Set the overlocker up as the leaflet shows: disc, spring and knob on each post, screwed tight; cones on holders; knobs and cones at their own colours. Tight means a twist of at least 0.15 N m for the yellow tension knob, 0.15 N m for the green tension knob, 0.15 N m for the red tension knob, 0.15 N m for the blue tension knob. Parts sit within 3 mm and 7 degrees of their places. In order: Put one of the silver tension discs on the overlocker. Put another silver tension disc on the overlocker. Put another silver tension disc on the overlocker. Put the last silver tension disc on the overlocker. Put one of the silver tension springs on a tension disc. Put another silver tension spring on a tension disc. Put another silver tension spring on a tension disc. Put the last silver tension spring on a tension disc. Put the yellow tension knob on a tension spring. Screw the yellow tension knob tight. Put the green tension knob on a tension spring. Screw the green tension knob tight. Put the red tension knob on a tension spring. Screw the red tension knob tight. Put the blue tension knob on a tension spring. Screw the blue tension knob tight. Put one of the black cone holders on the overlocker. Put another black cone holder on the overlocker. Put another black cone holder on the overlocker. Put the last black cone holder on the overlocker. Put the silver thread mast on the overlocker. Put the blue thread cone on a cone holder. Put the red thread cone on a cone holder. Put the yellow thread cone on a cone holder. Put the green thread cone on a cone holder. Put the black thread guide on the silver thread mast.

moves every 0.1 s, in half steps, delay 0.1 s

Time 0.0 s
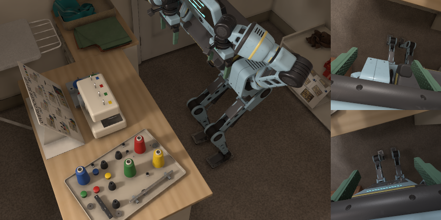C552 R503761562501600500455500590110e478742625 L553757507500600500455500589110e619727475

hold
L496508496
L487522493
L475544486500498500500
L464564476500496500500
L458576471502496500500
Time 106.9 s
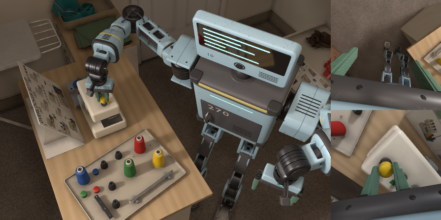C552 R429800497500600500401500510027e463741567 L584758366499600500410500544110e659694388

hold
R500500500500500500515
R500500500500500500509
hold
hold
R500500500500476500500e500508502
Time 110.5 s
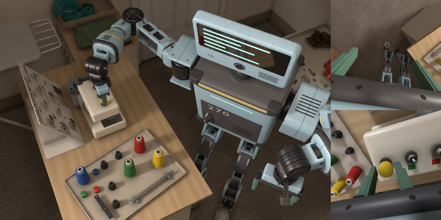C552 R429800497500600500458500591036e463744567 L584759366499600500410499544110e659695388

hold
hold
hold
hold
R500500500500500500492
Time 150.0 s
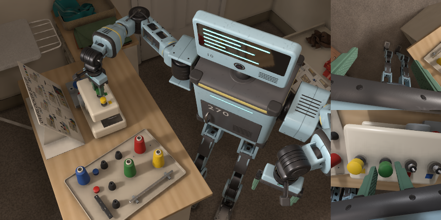C552 R423800510500600500429500571036e469746572 L584759366499600500410500544110e659694388

R500500500500500500492
hold
R498500500500508500500
R498500500500546500500
R498500500500588500492e498500498
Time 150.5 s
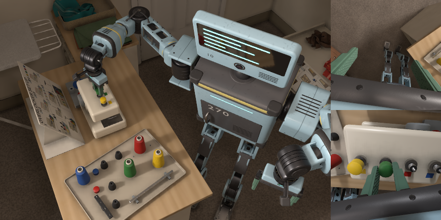C552 R423800510500600500439500579027e469746572 L584759366499600500410499544110e659694388

R498500500500608500500
R498500500500612500500e500500500
R498500500500614500500
R498500502500614500500e500500500
R498500502500614500500
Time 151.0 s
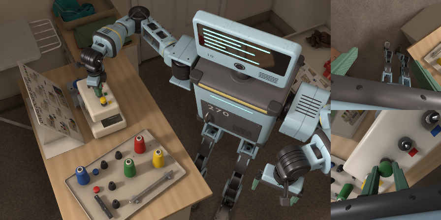C552 R423800510500600500526500597027e469745572 L584759366499600500410500544110e659695388

R498500502500612500500e500498500
R498500502498612500500
R498500502498612500500e502500502
R498500502500614500500
R498500502500614500500e500498500
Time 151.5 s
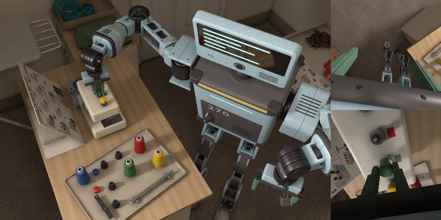C552 R423800510500600500596500528027e469745572 L584758366499600500410499544110e659694388

R500500502500614500500
R500500504500614500500e502498502
R500500504500612500500
R500500502498612500500e502500502
R500500502498612500500
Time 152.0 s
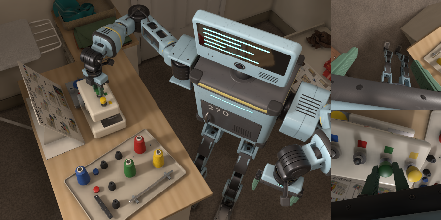C552 R423800510500600500573500431027e469744572 L584759366499600500410499544110e659694388

R500500502498612498500e502500502
R502500502500612498500
R502500502498614498500e502498500
R502500502498612498500
R502500502498610498500e500496498
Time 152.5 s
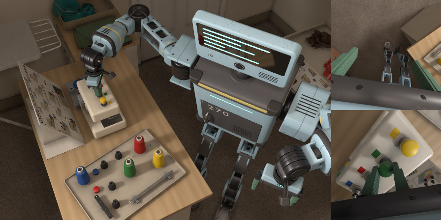C552 R423800510500600500477500403027e469743572 L584759366500600500410500544110e659694388

R502500502498612500500
R502500500500612500500e500500500
R500500500500612500500
R500500500498610500500e500500500
R500500500498610500500
